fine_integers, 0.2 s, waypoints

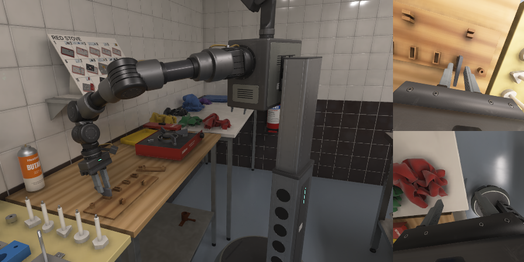R 403 -381 133, 16 -6 -98, -93 -34 -13, 76. L 345 667 53, -20 -7 -98, -34 94 0, 26. Camera -444 1059 513, 62 -73 -30, -77 -64 -2
40285,-38120,13255,-25233,17827,-2643,7593,34450,66684,5274,5001,-28889,463,2622

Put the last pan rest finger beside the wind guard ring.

40318,-38130,13272,-25236,17838,-2636,7593,34335,66640,4077,4901,-28944,567,2622
